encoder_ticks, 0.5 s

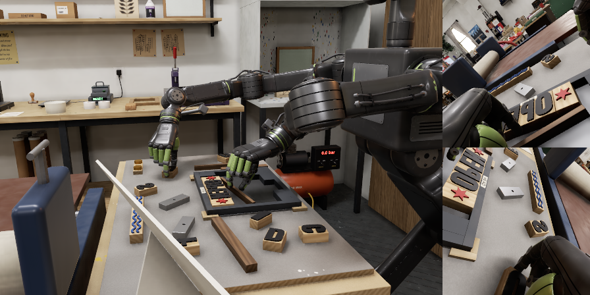R joints 80 34 -83 57 111 -61 -54, 616 -186 32, 0 0 -100, 38 93 0, 31, tips 15 14 124, 15 76 126, 6 44 73, -10 40 65, -21 39 59. L joints 88 10 -111 116 29 -107 125, 456 10 43, 37 7 -93, -89 -24 -37, 9, tips 15 -29 125, 16 -62 126, 6 -43 68, -9 -41 61, -21 -40 55. Torso joints 380. Base. Camera 657 906 386, -17 -95 -26, -98 18 -2
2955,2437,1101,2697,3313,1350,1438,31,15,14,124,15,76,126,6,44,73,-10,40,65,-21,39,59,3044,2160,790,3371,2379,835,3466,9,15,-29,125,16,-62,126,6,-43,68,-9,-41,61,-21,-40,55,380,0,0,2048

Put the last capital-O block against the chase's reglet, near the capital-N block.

2972,2442,1105,2709,3309,1336,1456,15,16,29,122,17,59,122,6,44,67,-10,40,60,-20,39,55,3030,2068,734,3289,2297,790,3496,16,15,-24,124,15,-68,125,6,-43,72,-10,-41,64,-21,-39,59,382,0,0,2048
